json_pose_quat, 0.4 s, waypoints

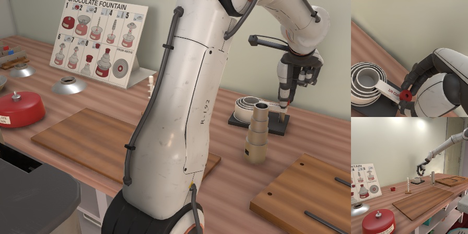R 721 -1 97, 3 1 -100, 99 16 3, 21, tips 22 44 176, 34 86 178, 8 86 177, -14 61 79, -31 59 72. Base. Camera -211 -209 553, 73 46 -50, 53 -84 0
{"arm": {"position": [0.721, -0.001, 0.097], "rotation": [0.006, 0.650, 0.760, 0.012], "gripper": 0.021, "thumb": [0.022, 0.044, 0.176], "index": [0.034, 0.086, 0.178], "middle": [0.008, 0.086, 0.177], "ring": [-0.014, 0.061, 0.079], "little": [-0.031, 0.059, 0.072]}, "base": [0.000, 0.000, 0.000]}

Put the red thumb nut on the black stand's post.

{"arm": {"position": [0.720, 0.000, 0.098], "rotation": [0.012, 0.809, 0.588, 0.009], "gripper": 0.006, "thumb": [0.023, 0.058, 0.172], "index": [0.033, 0.080, 0.176], "middle": [0.008, 0.078, 0.174], "ring": [-0.014, 0.062, 0.079], "little": [-0.030, 0.059, 0.072]}}
